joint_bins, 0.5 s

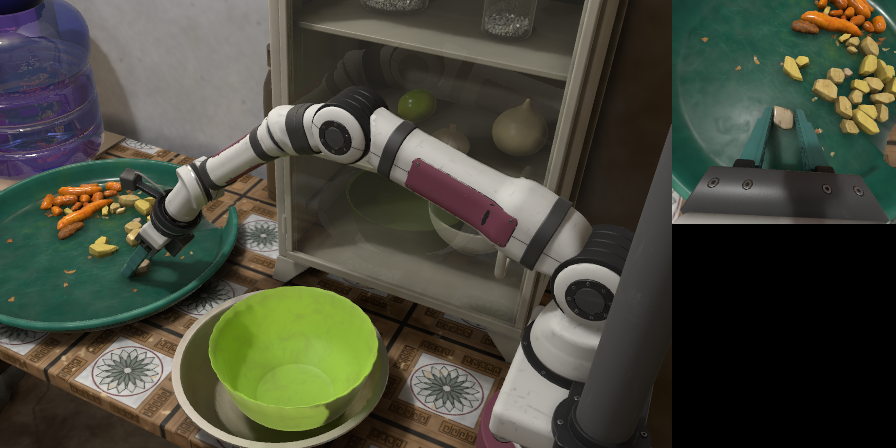R joints 5 68 61 8 16 160, 667 -42 21, 60 0 -80, 1 -100 0, 33. Camera -2 595 733, 36 -73 -59, -89 -46 2

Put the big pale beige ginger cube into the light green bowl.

128 107 143 123 135 130 89
